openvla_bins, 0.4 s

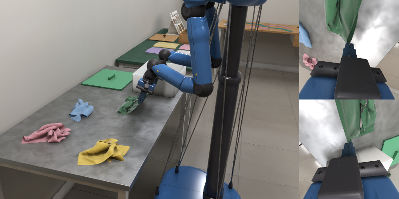R 18 -81 2050, -33 84 44, -90 -41 12, 2. L -50 6 1833, -32 84 44, 90 41 -12, 2. Base. Camera 1612, 4 -92 -38

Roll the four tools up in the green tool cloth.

114 108 124 131 124 138 0 113 107 124 131 124 138 0 128 128 128
